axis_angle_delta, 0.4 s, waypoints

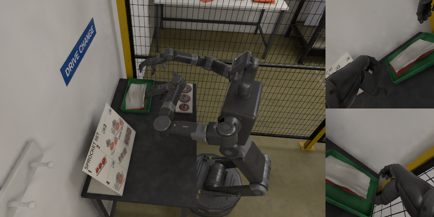R 679 -226 1002, 28 10 -96, 90 31 30, 70, tips 15 4 125, 21 89 126, 4 89 125, -12 89 122, -27 88 110. L 522 -14 1003, 28 10 -96, -90 -31 -29, 71, tips 15 -4 124, 21 -89 125, 4 -89 125, -13 -90 122, -27 -91 109. Base. Camera 63 936 2073, 26 -62 -75, -92 -40 1

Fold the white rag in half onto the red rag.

done
